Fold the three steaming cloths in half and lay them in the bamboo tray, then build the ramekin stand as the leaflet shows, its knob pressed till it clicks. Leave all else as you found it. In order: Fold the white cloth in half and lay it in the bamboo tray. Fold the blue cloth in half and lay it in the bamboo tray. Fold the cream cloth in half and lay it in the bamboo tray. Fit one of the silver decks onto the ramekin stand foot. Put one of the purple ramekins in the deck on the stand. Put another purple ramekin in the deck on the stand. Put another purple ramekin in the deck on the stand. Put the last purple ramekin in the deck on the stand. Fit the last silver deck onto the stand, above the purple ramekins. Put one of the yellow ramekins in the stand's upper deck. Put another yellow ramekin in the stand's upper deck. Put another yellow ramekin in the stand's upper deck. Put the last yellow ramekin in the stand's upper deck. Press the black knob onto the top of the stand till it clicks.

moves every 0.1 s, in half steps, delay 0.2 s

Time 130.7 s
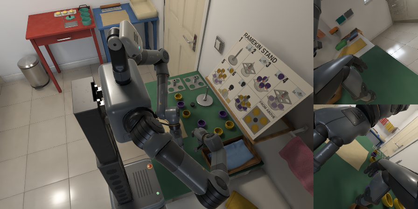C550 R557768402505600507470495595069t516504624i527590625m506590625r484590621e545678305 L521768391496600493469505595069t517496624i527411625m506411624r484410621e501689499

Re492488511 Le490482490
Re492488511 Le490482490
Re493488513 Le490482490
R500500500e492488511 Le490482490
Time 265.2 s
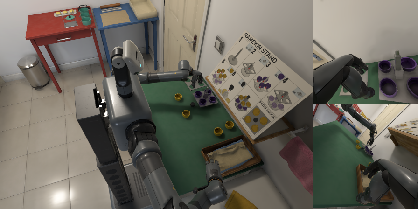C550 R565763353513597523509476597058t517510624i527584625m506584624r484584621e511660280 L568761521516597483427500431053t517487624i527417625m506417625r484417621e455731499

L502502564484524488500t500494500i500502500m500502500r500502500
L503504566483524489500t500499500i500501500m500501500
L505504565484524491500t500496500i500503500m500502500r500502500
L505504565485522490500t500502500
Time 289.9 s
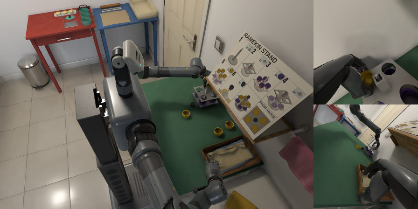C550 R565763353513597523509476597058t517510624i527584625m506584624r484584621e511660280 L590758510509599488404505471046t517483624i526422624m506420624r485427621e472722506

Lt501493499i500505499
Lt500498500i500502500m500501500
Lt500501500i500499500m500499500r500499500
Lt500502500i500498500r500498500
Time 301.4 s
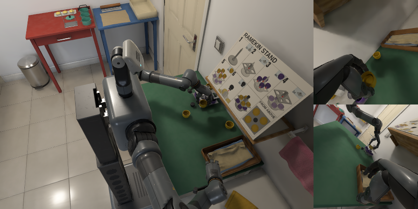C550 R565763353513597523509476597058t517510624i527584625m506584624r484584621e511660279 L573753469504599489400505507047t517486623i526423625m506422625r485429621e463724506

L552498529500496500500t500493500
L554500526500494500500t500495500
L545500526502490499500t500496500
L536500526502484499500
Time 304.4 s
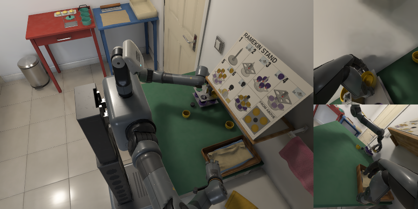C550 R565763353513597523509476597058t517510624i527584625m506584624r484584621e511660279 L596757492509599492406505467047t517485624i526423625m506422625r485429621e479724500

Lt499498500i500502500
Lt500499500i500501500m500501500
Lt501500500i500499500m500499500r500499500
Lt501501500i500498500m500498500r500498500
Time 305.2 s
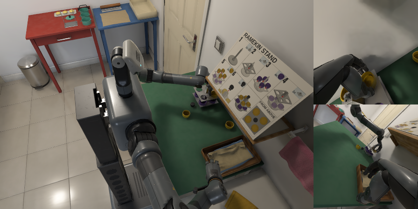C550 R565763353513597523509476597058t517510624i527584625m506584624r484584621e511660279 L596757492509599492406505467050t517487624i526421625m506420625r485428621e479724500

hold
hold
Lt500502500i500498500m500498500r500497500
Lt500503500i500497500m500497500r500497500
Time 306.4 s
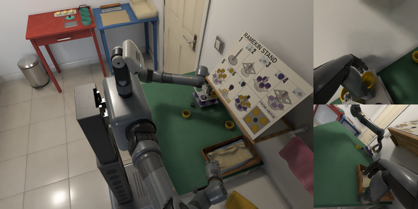C550 R565763353513597523509476597058t517510624i527584625m506584624r484584621e511660279 L596757492509599492406505467060t517491624i527415625m506415625r484415621e479724500

L498474496500504500500
L495470491500508500500
L492480484500516500500
L488492477500522500500
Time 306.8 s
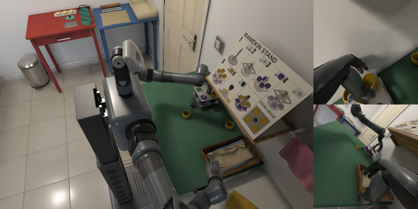C550 R565763353513597523509476597058t517510624i527584625m506584624r484584621e511660279 L595753492509599491405505468060t517491624i527415625m506415625r484415621e480724501

L487500475500526500500
L486500473500526500500
L486500473500526500500
L481500474500524500500
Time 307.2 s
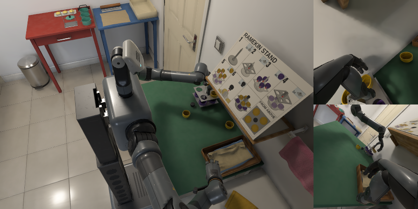C550 R565763353513597523509476597058t517510624i527584625m506584624r484584621e511660279 L593751487507599491401506485060t517491624i527415625m506415625r484415621e478722503

L473502474498518501500
L465500473498514501500
L457498475500510500500
L451500476501506502500
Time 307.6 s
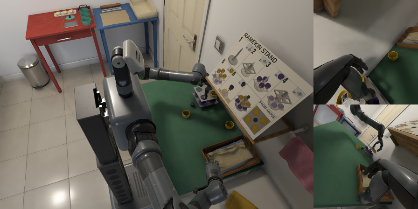C550 R565763353513597523509476597058t517510624i527584625m506584624r484584621e511660279 L588751481506599489400506500060t517491624i527415625m506415625r484415621e475722505

L447500476
L445500477t500501500i500499500r500499500
L448504478498498501500
L451506481501492502500m500499500e461504503
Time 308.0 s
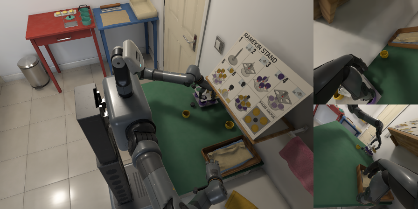C550 R565763353513597523509476597058t517510624i527584625m506584624r484584621e511660279 L577751476505599490400505504060t517491624i527415625m506415625r484415621e467723506

L456510480502486504500t500501500
L458512481502480504500i500499500
L461514482504478503500
L464514483504476503500t500501500r500499500
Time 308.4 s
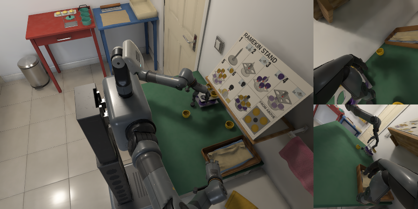C550 R565763353513597523509476597058t517510624i527584625m506584624r484584621e511660279 L567753472505599491400504496061t517492624i527415625m506414625r484414621e458725506

L464514483504474503500
L462516484505474504500i500499500m500499500
L463516486505476504500
L465518485504476503500t500501500m500498500r500499500
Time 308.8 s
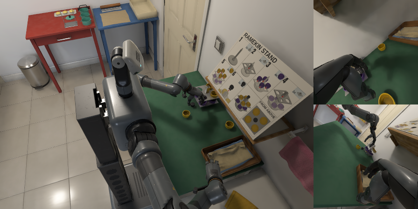C550 R565763353513597523509476597058t517510624i527584625m506584624r484584621e511660279 L559756468504600494403503478063t517493624i527414625m506414625r484413621e452729502

L468530487504476503500
L470540491504476503500t500502500i500499500r500499500
L477546494506478503500
L479548495505482502500
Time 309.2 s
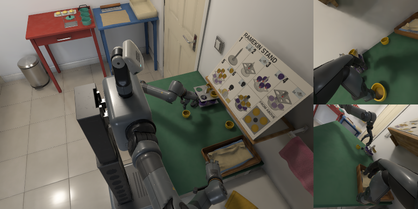C550 R565763353513597523509476597058t517510624i527584625m506584624r484584621e511660279 L551761466503600498408502460065t517494624i527413625m506412625r484413621e448733497

L486538496503486501500
L490524498501490502500
L496510500
hold
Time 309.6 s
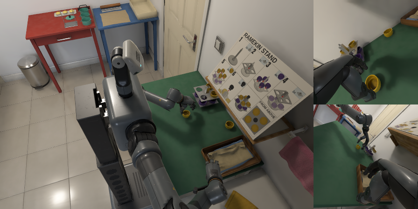C550 R565763353513597523509476597058t517510624i527584625m506584624r484584621e511660279 L547770465502600501414502449066t517495624i527412625m506412625r484412621e444736492

hold
L500504500
L500508500
L500514500
L500520500
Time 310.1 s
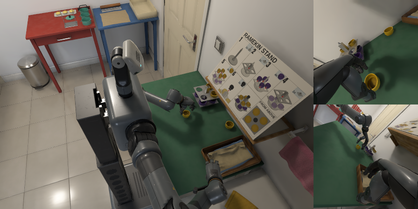C550 R565763353513597523509476597058t517510624i527584625m506584624r484584621e511660279 L547771465502600501415502448066t517495624i527412625m506412625r484412621e444737491

L498524501
L498524501
L499518498e499498503
L499510498
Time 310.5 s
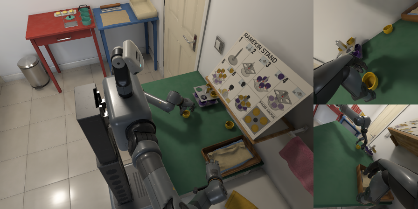C550 R565763353513597523509476597058t517510624i527584625m506584624r484584621e511660279 L547775465502600501415502448066t517495624i527412625m506412625r484412621e443737490

L500504500
hold
hold
Lt500499500i500501500m500503500r500503500
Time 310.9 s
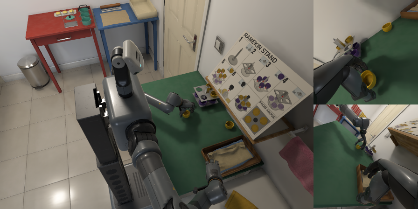C550 R565763353513597523509476597058t517510624i527584625m506584624r484584621e511660279 L547778465502600501415502448066t517495624i527412625m506412625r484412621e443737491

Lt500496500i500503500m500504500r500504500
hold
Lt500496500i500503500
Li500501500m500502500
Lt500499500m500501500
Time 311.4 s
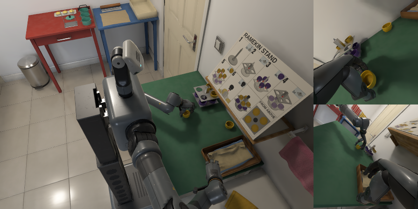C550 R565763353513597523509476597058t517510624i527584625m506584624r484584621e511660279 L547778465502600501415502448061t517492624i527415625m506415625r484416621e443737491

Lt500498500i500501500m500502500r500503500
Lt500493499i500504499m500503499
Lt500498500i500503500m500502500
Lt500496500i500502500m500502500
Lt500499500i500503500m500502500r500502500
Lt500497500i500502500m500501500
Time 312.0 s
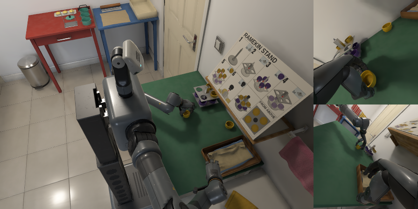C550 R565763353513597523509476597058t517510624i527584625m506584624r484584621e511660279 L547778465502600501415502448051t517486624i527419625m506419625r484419621e443737491

Lt500499500i500502500m500502500r500502500
Lt500499500m500501500r501506500
Lt500493499i500504499m500502499
Lt500488498i500506499m500503499
Lt501487498i499507499m500504499
Lt501487498i499508499m500505499r500502500
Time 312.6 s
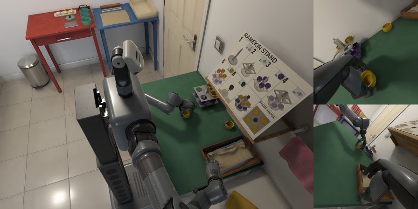C550 R565763353513597523509476597058t517510624i527584625m506584624r484584621e511660279 L547778465502600501415502448047t517485624i526421625m506421625r485424621e443737491

Lm500506499
Lt501489499
hold
Lt502490499i499507500m500505500
Li500506500m500504500
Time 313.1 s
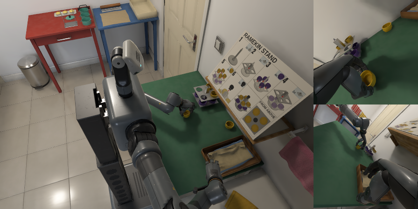C550 R565763353513597523509476597058t517510624i527584625m506584624r484584621e511660279 L547778465502600501415502448045t516483623i526422624m506421624r485427621e443737491

L500498500t502492499i500505500m500503500
L501492502t501494499i500504499
L501482502500498500500t500495499i500503499m500502499
L499466503500496500500t500495500i500503500
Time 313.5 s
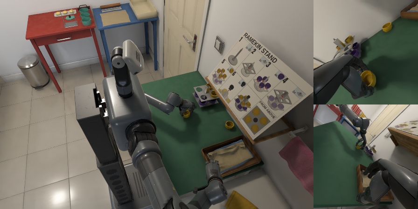C550 R565763353513597523509476597058t517510624i527584625m506584624r484584621e511660279 L547778465502600501415502448045t517483624i526422625m506422625r485427621e443737491

L500454504500496500500
L500450513500492500500t501492500i500505500m500503500
L501450524500488500500t501491499
L501456536500484500500r500501500
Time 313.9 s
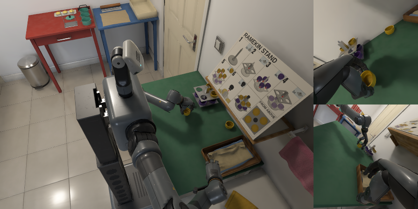C550 R565763353513597523509476597058t517510624i527584625m506584624r484584621e511660279 L547771465502600501416502446046t517484624i526422625m506422624r485427621e444737491

L501460545500480500500t501493499e513496507
L500464547501478502500t500495499i500504499
L500464547501478502500t500496499i500503499
L501464549500478500500i500502500
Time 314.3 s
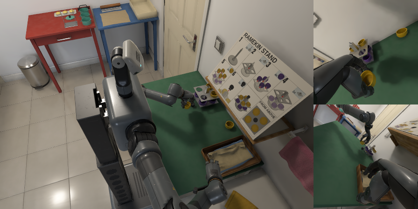C550 R565763353513597523509476597058t517510624i527584625m506584624r484584621e511660279 L547761473502600501423502436046t517484624i526422625m506421625r485428621e446736491

L503466548502478499500t501494499i500503500m500502499
L510474549502480499500t501492499i500504500
L519484549501480502500m500503499
L526492549501480502500t501492500i500505500
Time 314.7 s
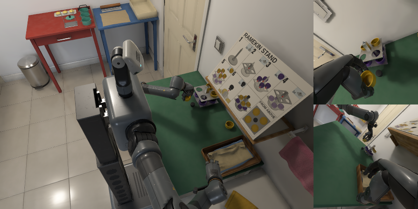C550 R565763353513597523509476597058t517510624i527584625m506584624r484584621e511660279 L547754483501600501434502425046t517484623i526422625m506422625r485428621e449736492

L533498550500480500500
L539500547502484499500
L540500542502488499500e540490511
L546500535502492499500t500494499i500504499
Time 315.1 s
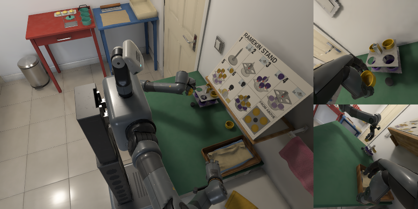C550 R565763353513597523509476597058t517510624i527584625m506584624r484584621e511660279 L553752494501600501447501416046t517484624i526422625m506422625r485428621e456736492

L550502530t500495500i500503500m500502500
L552502525500498500500t500496500
L547502520i500502500
L535500515
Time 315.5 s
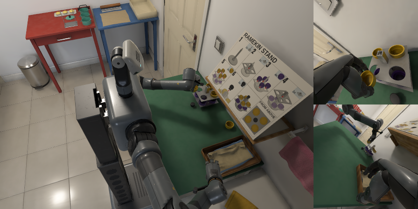C550 R565763353513597523509476597058t517510624i527584625m506584624r484584621e511660279 L562752502500600502452502412046t517484624i526422625m506422625r485428621e465734494

L521500509t501497499
L509500504
Li500501500
Lt500494500i500503500
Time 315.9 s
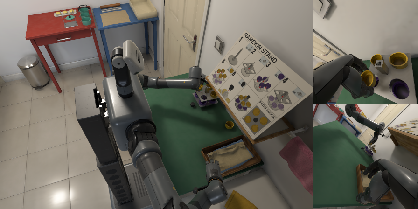C550 R565763353513597523509476597058t517510624i527584625m506584624r484584621e511660279 L570753505500600501452501412046t517485624i526422625m506422625r485428621e472733494

Lt500491499i500504499
Li500505499m500503499
L500500500t501492499
L501502502t501494500i500504500
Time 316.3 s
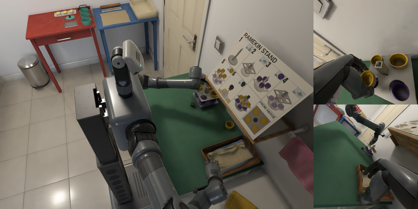C550 R565763353513597523509476597058t517510624i527584625m506584624r484584621e511660279 L571753505500600501452501412046t517484624i526422625m506422625r485428621e473733494

L503506501
L504510500
L504512500i500503500m500502500
L502512499t500495499
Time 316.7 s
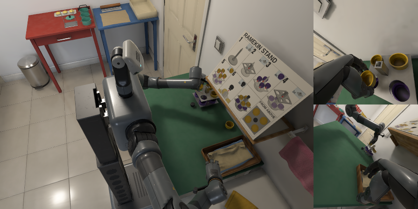C550 R565763353513597523509476597058t517510624i527584625m506584624r484584621e511660279 L571753506500600501452501412046t517484624i526422625m506422624r485428621e473733493

L499514498t500496499
L498512501i500502500
L500508500
L500504500t501494500i500503500
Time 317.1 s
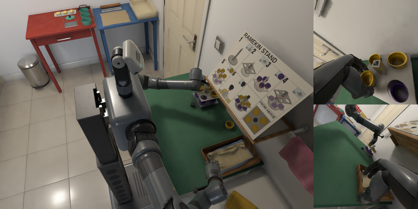C550 R565763353513597523509476597058t517510624i527584625m506584624r484584621e511660279 L572756505500600501452501412046t517484624i526422625m506422625r485428621e472733493

Li500504499
Lt501493499
L500500500t501494499i500503499
hold
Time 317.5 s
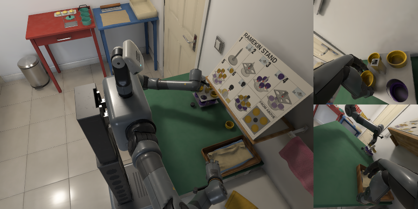C550 R565763353513597523509476597058t517510624i527584625m506584624r484584621e511660279 L572757505500600501452501412046t517484624i526422625m506422625r485428621e472733493

Lt500496500i500502500m500502500
Lt500499500i500501500m500501500
Lt500501500i500499500m500499500r500499500
Lt500501500i500499500m500498500r500498500
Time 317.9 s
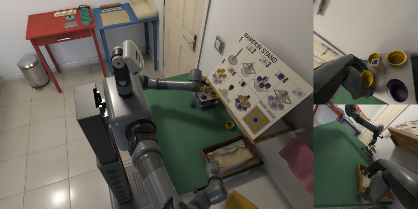C550 R565763353513597523509476597058t517510624i527584625m506584624r484584621e511660279 L572758505500600501452501412046t517484624i526422625m506422625r485428621e472733493

Lt500502500i500498500m500497500r500497500
Lt500503500i500497500m500497500r500497500
Lt500503500r500497500
Lr499492500
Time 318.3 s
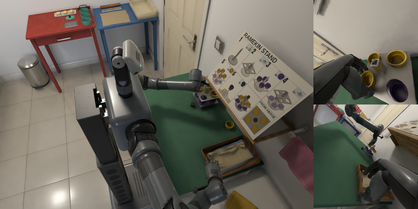C550 R565763353513597523509476597058t517510624i527584625m506584624r484584621e511660279 L572757505500600501452501412050t517486624i527420625m506419625r485426621e472733493

Lt500502500i500498500m500499500r499492500
Lt500504500i500496500m500496500r499491500
hold
Li500498500
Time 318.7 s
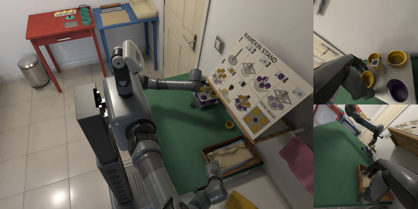C550 R565763353513597523509476597058t517510624i527584625m506584624r484584621e511660279 L572757505500600501452501412055t517489624i527417625m506417625r484418621e472733493

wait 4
L500490500
L497480499
L488470495500506500500e490494512
L476468488500512500500e476496515
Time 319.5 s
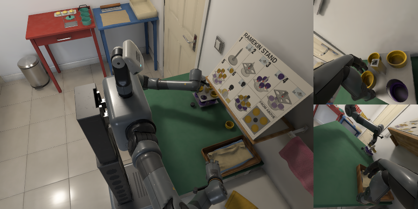C550 R565763353513597523509476597058t517510624i527584625m506584624r484584621e511660279 L572757505500600501452501412061t517492624i527415625m506414625r484414621e472733493

L456478480500518500500e453502514
L441492470500526500500
L441498466500530500500
L448500462501530502500
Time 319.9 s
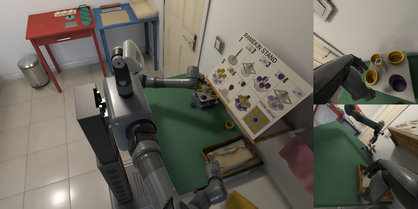C550 R565763353513597523509476597058t517510624i527584625m506584624r484584621e511660279 L566751503501600501445502416061t517492624i527415625m506414625r484414621e467733495

L464504453502530504500
L481508447505532504500
L494512442505532504500
L499514442505534504500
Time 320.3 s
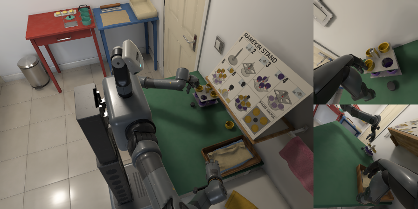C550 R564762353513597523509476597058t517510624i527584625m506584624r484584621e511660279 L555751495501600503428503431061t517492624i527415625m506414625r484414621e454733497

L499514439506534503500
L499514439506534503500e505494509
L502512440506532503500e509494509
L504514444506532503500
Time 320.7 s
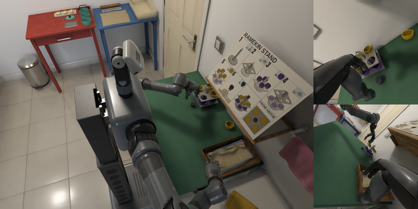C550 R565763353513597523509476597058t517510624i527584625m506584624r484584621e511660279 L555754482499600508413503451061t517492624i527415625m506414625r484414621e452733497

L509514445506534503500
L514514450506534503500t500501500i500499500
L520514453507532501500
L527516456507532501500
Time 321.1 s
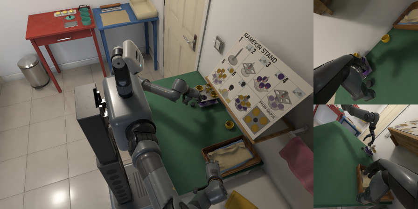C550 R565763353513597523509476597058t517510624i527584625m506584624r484584621e511660279 L556757469499599514403503474061t517492624i527415625m506414625r484414621e455732498

L534514462509534500500
L536516465508534498500
L539516466508532498500
L539516466510532497500
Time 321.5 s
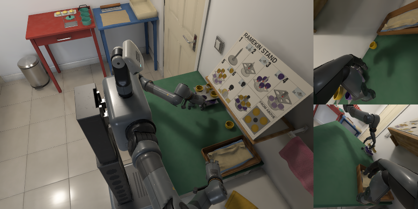C550 R565763353513597523509476597058t517510624i527584625m506584624r484584621e511660279 L561760460502598520400503499063t517493624i527414625m506414625r484414621e461731499

L538516464510532497500
L537516467509532500500
L537514467509532500500
L539514468508534498500e541484501
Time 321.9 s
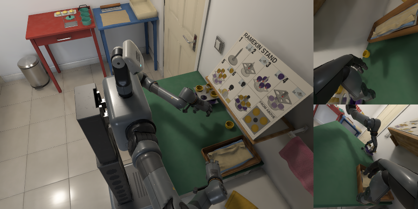C550 R565763353513597523509476597058t517510624i527584625m506584624r484584621e511660279 L570763452510596526403503524063t517493624i527414625m506414625r484414621e469730498

L541514471507534496500e539482502
L544512477507532496500m500499500r500499500e538482500
L546512480505532497500
L549510485505534497500
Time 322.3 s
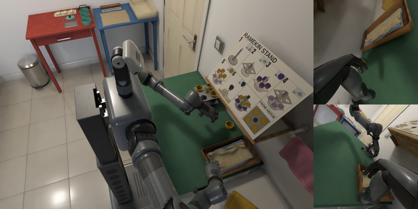C550 R565763353513597523509476597058t517510624i527584625m506584624r484584621e511660279 L579766445517594530412501547063t517493624i527414625m506414625r484414621e479727498

L553508492503534496500
L554506496501534497500
L555506498501534497500
L556506500501534497500t500501500i500499500
